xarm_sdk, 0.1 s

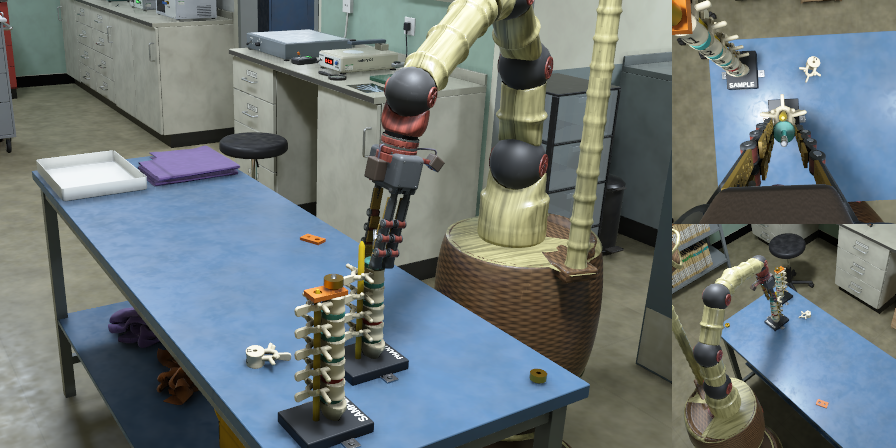R 505 401 219, 19 5 -98, 26 -97 1, 34. Base. Camera 923 1625 749, -25 -90 -35, -96 26 2
arm.set_servo_cartesian([505.5, 401.3, 218.7, 179.7, -11.5, 15.1])
arm.set_gripper_position(221)
base.move(0.0, 0.0, 0.0)

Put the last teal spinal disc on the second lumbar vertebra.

arm.set_servo_cartesian([505.7, 401.4, 217.9, 179.5, -11.6, 15.1])
arm.set_gripper_position(312)
base.move(0.1, 0.0, 0.0)
